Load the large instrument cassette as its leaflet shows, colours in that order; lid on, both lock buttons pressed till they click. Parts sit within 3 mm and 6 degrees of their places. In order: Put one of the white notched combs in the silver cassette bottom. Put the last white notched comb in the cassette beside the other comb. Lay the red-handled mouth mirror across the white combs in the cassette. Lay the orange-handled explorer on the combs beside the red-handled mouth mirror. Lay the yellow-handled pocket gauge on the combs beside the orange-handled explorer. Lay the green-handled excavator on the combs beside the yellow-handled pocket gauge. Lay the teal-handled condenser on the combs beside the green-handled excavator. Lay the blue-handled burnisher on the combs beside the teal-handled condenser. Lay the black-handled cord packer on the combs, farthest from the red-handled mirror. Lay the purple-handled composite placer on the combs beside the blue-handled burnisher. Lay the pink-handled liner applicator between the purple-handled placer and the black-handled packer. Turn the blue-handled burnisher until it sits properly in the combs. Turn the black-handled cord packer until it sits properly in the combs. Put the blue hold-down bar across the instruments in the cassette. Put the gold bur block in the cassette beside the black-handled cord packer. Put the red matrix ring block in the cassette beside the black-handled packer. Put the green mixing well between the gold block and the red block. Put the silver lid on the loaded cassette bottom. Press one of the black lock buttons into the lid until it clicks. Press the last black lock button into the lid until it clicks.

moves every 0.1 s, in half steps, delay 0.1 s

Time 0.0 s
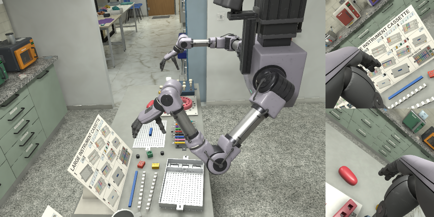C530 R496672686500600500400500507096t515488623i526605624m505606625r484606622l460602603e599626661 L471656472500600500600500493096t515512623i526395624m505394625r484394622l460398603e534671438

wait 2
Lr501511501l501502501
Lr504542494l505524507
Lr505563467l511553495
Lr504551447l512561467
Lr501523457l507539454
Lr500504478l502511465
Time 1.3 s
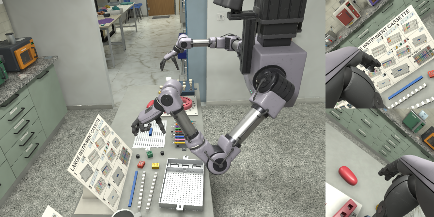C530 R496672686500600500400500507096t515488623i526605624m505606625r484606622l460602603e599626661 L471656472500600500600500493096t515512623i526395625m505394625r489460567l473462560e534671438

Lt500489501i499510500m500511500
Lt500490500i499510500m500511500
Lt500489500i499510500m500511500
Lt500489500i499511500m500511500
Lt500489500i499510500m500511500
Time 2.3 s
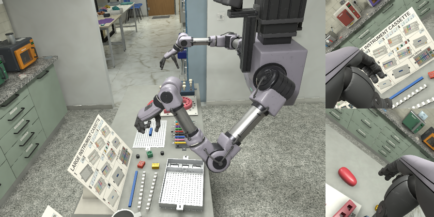C530 R496668686500600500400500507096t515488623i526605624m505606625r484606622l460602603e599622662 L471652472500600500600500493037t515480625i523428626m505428625r489460566l473462559e534667438

R500448500e500450500 L500448500t500496500i500505500m500504500e496452499
R500452500e500454500 L500452500t500496500m500502500e500454500
R500470500e500468498 L500470500t500495499i500505499m500504499e509466498
Lt500498500i500501500m500501500
hold
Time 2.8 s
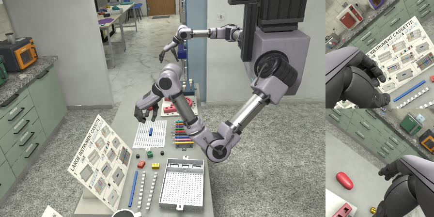C530 R496655686500600500400500507096t515488623i526605624m505606625r484606622l460602603e599610662 L471640472500600500600500493020t515471625i522437626m505436625r489460566l473462559e534655438

Li500498500
hold
hold
B499500499
B496498492
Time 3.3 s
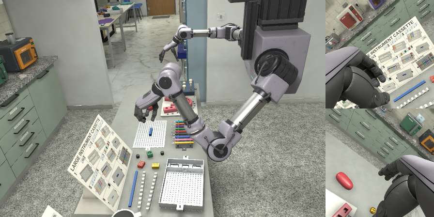C530 R496655686500600500400500507096t515488623i526605624m505606625r484606622l460602603e599610661 L471640472500600500600500493019t515471625i522436625m505436625r489460566l473462559e534654438

B489494479
B481490463
B473486449
B467484439
B462482431
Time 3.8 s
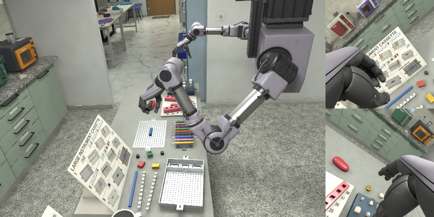C530 R526655701500600500402500519096t515488623i526605624m505606625r484606622l460602603e620610665 L475640492500600500598500481020t515471625i522436625m505436625r489460566l473462559e534654449

B460481426
B459481423
B460481426
B461482429
B466484437
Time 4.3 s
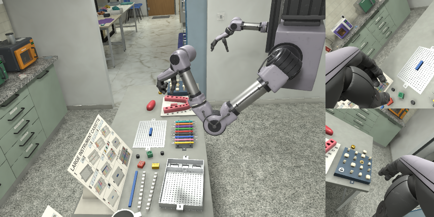C530 R599655723500600500410500544096t515488623i526605624m505606625r484606622l460602603e679609663 L495640535500600500590500456020t515471625i522436625m505436625r489460566l473462559e540654477

B471486445
B478489457
B485492471
B493496487
hold
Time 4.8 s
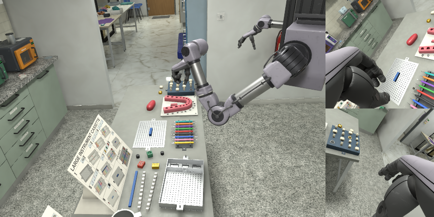C530 R645655726500600500419500558096t515488623i526605624m505606625r484606622l460602603e719609653 L512640557500600500581500442020t515471625i522436625m505436625r489460566l473462559e548654495

hold
hold
hold
E501501
E514496
E542485
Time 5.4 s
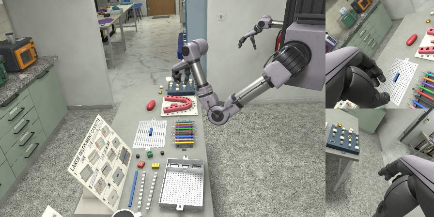C530 R644655726500600500419500558096t515488623i526605624m505606625r484606622l460602603e719610652 L511640557500600500581500442020t515471625i522436625m505436625r489460566l473462559e548654495

E576472
E605461
E618456
E611459
E585468
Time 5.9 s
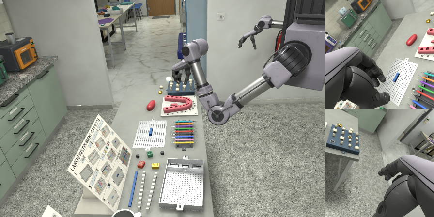C530 R645655726500600500419500558096t515488623i526605624m505606625r484606622l460602603e719610652 L511640557500600500581500442020t515471625i522436625m505436625r489460566l473462559e548654495

hold
hold
hold
hold
hold
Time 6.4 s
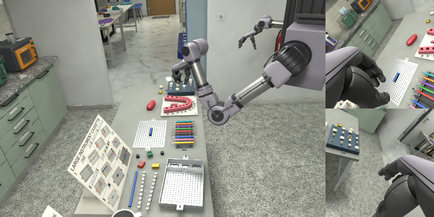C530 R645655726500600500419500558096t515488623i526605624m505606625r484606622l460602603e719610652 L511640557500600500581500442020t515471625i522436625m505436625r489460566l473462559e548654495

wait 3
L501500503503500499500
L502502505505498498500
L505506508510498495500
L508508514516496493500
L511510517521494491500
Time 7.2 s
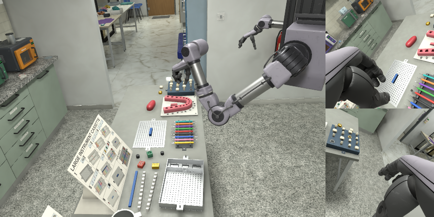C530 R645655726500600500419500558096t515488623i526605624m505606625r484606622l460602603e719610652 L512640558502600504582501442020t515471625i522436625m505436625r489460566l473462559e549655495

L516510521527494487500
L520510525531492482500
L524510526535490477500
L530506527540490473500
L535502526545488466500
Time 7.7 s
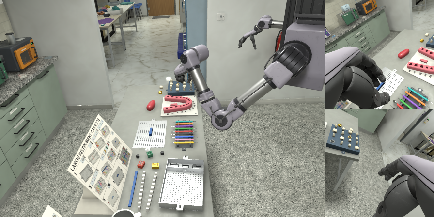C530 R645655726500600500419500558096t515488623i526605624m505606625r484606622l460602603e719609652 L517643565514595528586502449020t515471625i522436625m505436625r489460566l473462559e551658489

L537494525549486457500
L540488524551484447500
L540480518552482436500
L539470511553480428500
L532462501555478418500
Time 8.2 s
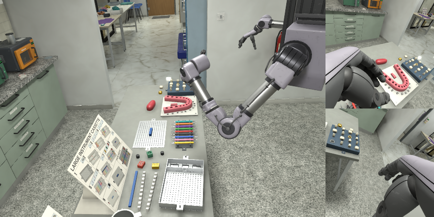C530 R645655726500600500419500558096t515488623i526605624m505606625r484606622l460602603e719609652 L528639573541562567590485459020t515471625i522436625m505436625r489460566l473462559e557662478

L523454492557478408500
L509450482556476399500
L493448469554476388500
L475454460551478383500
L454462448552476374500
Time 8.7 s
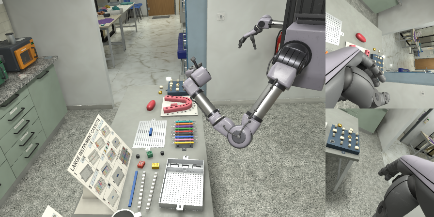C530 R645655726500600500419500558096t515488623i526605624m505606625r484606622l460602603e719609652 L532624571543482589564436457020t515471625i522436625m505436625r489460566l473462559e565664463

L436476439551476372500
L420492431552476366500
L411514425551476367500
L407536419552474366500
L405560412553470366500
